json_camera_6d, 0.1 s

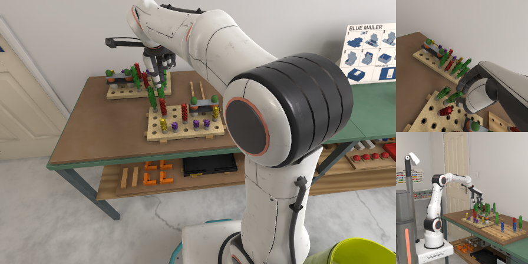R -157 -202 734, 0 65 76, -10 -75 65, 17, tips 21 47 176, 34 85 178, 9 85 178, -14 60 80, -31 60 72. Base. Camera 629, 0 -65 -76
{"arm": {"position": [-0.157, -0.202, 0.734], "rotation": [-0.995, 0.076, -0.068, -0.102, -0.752, 0.651], "gripper": 0.017, "thumb": [0.021, 0.047, 0.176], "index": [0.034, 0.085, 0.178], "middle": [0.009, 0.085, 0.178], "ring": [-0.014, 0.060, 0.080], "little": [-0.031, 0.060, 0.072]}, "base": [0.000, 0.000, 0.000]}

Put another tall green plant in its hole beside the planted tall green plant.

{"arm": {"position": [-0.157, -0.202, 0.736], "rotation": [-0.995, 0.075, -0.069, -0.102, -0.752, 0.651], "gripper": 0.002, "thumb": [0.022, 0.055, 0.174], "index": [0.033, 0.080, 0.176], "middle": [0.009, 0.080, 0.176], "ring": [-0.014, 0.060, 0.079], "little": [-0.031, 0.060, 0.072]}, "base": [0.000, 0.000, 0.000]}
